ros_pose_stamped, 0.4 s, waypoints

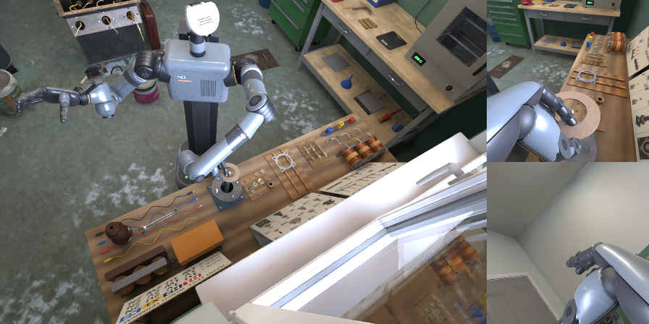R 452 -461 630, 98 -8 17, -15 -89 43, 96, tips 17 -13 122, 29 106 123, 6 107 125, -18 107 121. L 511 122 284, 37 42 -83, 87 -46 16, 7, tips 18 -29 124, 25 -60 125, 6 -44 67, -13 -41 60. Base. Camera 987 66 1344, -46 13 -88, 4 99 12
right_pose: {position: {x: 0.4522, y: -0.4612, z: 0.6296}, orientation: {x: 0.632, y: 0.119, z: 0.738, w: 0.203}}
right_gripper: {position: 0.0960}
right_thumb: {thumb_x: 0.0168, thumb_y: -0.0127, thumb_z: 0.1219}
right_index: {index_x: 0.0291, index_y: 0.1060, index_z: 0.1235}
right_middle: {middle_x: 0.0056, middle_y: 0.1070, middle_z: 0.1246}
right_ring: {ring_x: -0.0180, ring_y: 0.1068, ring_z: 0.1211}
left_pose: {position: {x: 0.5106, y: 0.1221, z: 0.2838}, orientation: {x: -0.805, y: -0.514, z: -0.284, w: 0.080}}
left_gripper: {position: 0.0067}
left_thumb: {thumb_x: 0.0178, thumb_y: -0.0289, thumb_z: 0.1236}
left_index: {index_x: 0.0247, index_y: -0.0603, index_z: 0.1252}
left_middle: {middle_x: 0.0056, middle_y: -0.0439, middle_z: 0.0666}
left_ring: {ring_x: -0.0133, ring_y: -0.0412, ring_z: 0.0596}
base: {forward: 0.0000, left: 0.0000, turn_left: 0.000}

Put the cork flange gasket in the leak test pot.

right_pose: {position: {x: 0.4527, y: -0.4612, z: 0.6294}, orientation: {x: 0.632, y: 0.119, z: 0.738, w: 0.203}}
left_pose: {position: {x: 0.5127, y: 0.1224, z: 0.2199}, orientation: {x: -0.813, y: -0.503, z: -0.270, w: 0.117}}
left_gripper: {position: 0.0000}
left_thumb: {thumb_x: 0.0193, thumb_y: -0.0360, thumb_z: 0.1219}
left_index: {index_x: 0.0237, index_y: -0.0533, index_z: 0.1229}
left_middle: {middle_x: 0.0056, middle_y: -0.0439, middle_z: 0.0665}
left_ring: {ring_x: -0.0132, ring_y: -0.0413, ring_z: 0.0596}
